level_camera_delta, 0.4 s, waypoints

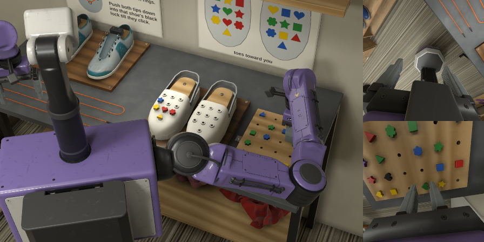R 288 1213 1166, -1 100 0, 44 0 90, 29. L -498 1016 1159, 0 100 0, 99 0 15, 94. Base. Camera 1263, -3 70 71, 100 4 0

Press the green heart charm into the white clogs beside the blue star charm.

R512533495500500499500 L500500500 B500500500
